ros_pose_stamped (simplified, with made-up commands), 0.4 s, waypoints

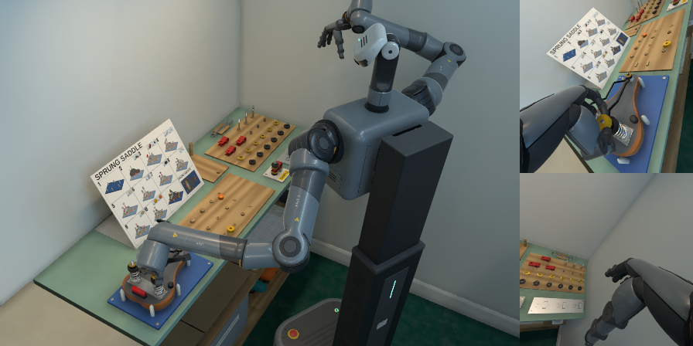R 550 -254 500, 0 0 -100, 100 0 0, 96, tips 17 -13 122, 29 106 123, 6 107 125, -18 107 121. L 169 661 131, -2 -1 -100, -99 14 1, 9, tips 17 -28 107, 26 -64 108, 6 -44 67, -13 -40 59. Base. Camera -788 953 1287, 65 -44 -62, -54 -84 3
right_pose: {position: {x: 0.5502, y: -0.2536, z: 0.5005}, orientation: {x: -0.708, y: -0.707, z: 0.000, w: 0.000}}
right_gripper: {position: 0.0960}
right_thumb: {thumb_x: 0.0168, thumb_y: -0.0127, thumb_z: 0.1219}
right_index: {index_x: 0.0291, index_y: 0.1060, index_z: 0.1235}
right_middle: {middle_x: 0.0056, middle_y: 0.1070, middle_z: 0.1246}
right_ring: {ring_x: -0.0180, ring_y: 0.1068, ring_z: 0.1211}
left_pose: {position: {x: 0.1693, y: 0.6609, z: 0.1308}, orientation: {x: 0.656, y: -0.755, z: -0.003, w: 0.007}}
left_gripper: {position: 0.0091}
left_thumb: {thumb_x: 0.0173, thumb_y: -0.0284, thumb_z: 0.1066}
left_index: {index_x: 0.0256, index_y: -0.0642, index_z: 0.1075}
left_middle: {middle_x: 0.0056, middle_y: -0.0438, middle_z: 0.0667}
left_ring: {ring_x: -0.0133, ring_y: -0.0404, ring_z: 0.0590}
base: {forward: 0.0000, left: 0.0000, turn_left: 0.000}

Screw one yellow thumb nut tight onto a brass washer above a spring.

right_pose: {position: {x: 0.5504, y: -0.2534, z: 0.5002}, orientation: {x: -0.708, y: -0.707, z: 0.000, w: 0.000}}
left_pose: {position: {x: 0.1744, y: 0.6583, z: 0.1321}, orientation: {x: 0.279, y: -0.960, z: 0.002, w: 0.008}}
left_gripper: {position: 0.0000}
left_thumb: {thumb_x: 0.0182, thumb_y: -0.0374, thumb_z: 0.1038}
left_index: {index_x: 0.0247, index_y: -0.0575, index_z: 0.1055}
left_middle: {middle_x: 0.0056, middle_y: -0.0443, middle_z: 0.0638}
left_ring: {ring_x: -0.0132, ring_y: -0.0413, ring_z: 0.0574}
